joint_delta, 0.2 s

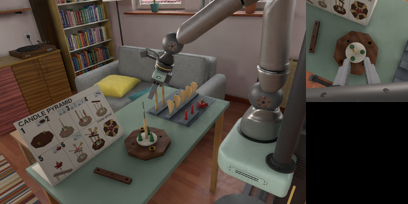R joints -7 -3 22 127 0 31 2, 419 212 252, 37 19 -91, 46 -89 0, 26. Torso joints 479. Base. Camera -83 808 642, 56 -67 -48, -79 -61 -7

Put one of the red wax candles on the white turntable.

R500499499501503500496500 B500467500
